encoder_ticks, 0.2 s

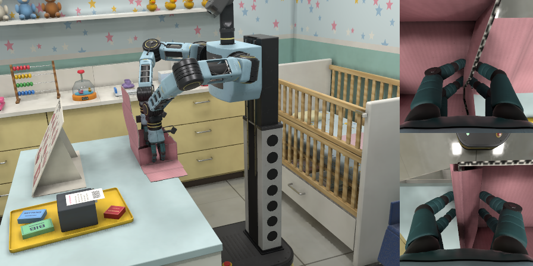R joints 101 35 -127 111 -92 59 164, 409 -133 849, 0 0 -100, -1 100 0, 40, tips 19 -26 131, 19 30 131, -19 32 131, -19 -26 131. L joints 99 25 -126 104 -89 57 166, 419 88 839, 0 0 -100, 0 100 0, 0, tips 21 7 129, 19 -8 129, -19 -6 129, -19 8 129. Torso joints 714. Base. Camera 701 1657 1481, -27 -91 -32, -95 31 -5
3196,2442,607,3309,998,2714,3909,40,19,-26,131,19,30,131,-19,32,131,-19,-26,131,3173,2328,615,3228,1031,2693,3940,0,21,7,129,19,-8,129,-19,-6,129,-19,8,129,714,0,0,2048

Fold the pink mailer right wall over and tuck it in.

3196,2442,607,3309,998,2714,3908,35,19,-26,131,19,25,131,-19,26,131,-19,-26,131,3171,2328,614,3226,1030,2692,3940,0,21,-1,125,19,4,124,-19,10,120,-19,-7,122,714,0,0,2048
